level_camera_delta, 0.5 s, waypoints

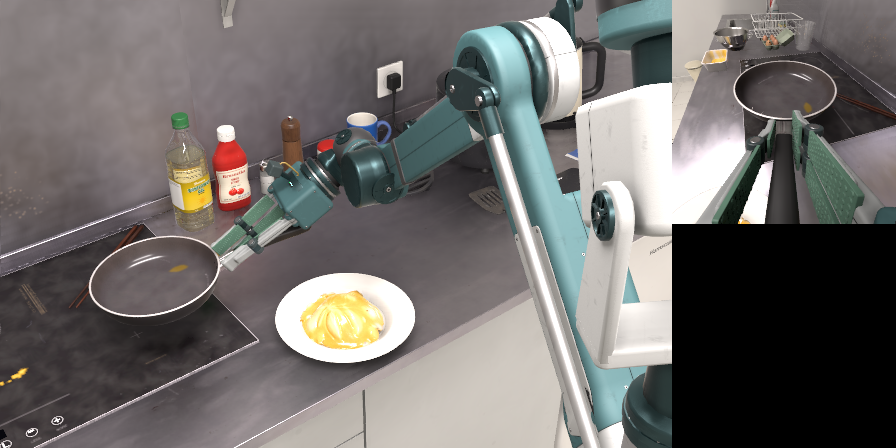R -232 934 1316, -79 56 -27, -32 0 95, 27. Camera 1081, -2 55 83, 100 4 0

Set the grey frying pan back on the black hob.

R444575492496500511473
